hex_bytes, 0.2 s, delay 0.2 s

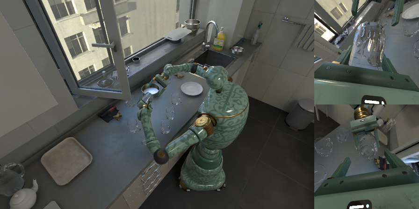R -51 855 1009, -59 44 -67, -72 -67 19, 100. L -119 902 944, -3 30 95, 70 68 -19, 76. Base. Camera 1137, -2 71 71, 100 3 0

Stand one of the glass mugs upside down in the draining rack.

80080080080080080017E8008008008008008006687755EB842
